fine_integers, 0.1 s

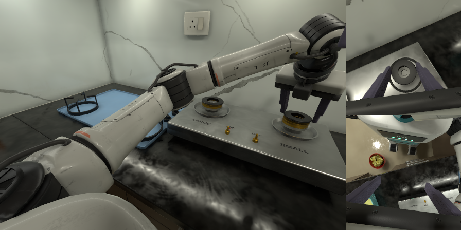R 304 27 353, 0 0 -100, 0 100 0, 128. L 686 184 130, 57 5 -82, 8 -100 0, 71. Base. Head 54 29. Camera 124 73 353, 52 71 -48, 81 -59 0
30422,2690,35313,16,31407,50,12800,68584,18425,12967,-29667,-1234,-9340,7111,0,0,0,9379,5012

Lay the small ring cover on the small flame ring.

30404,2675,35323,23,31404,49,12800,68575,18423,12339,-29675,-1237,-9337,6113,5,2,2,9359,5009
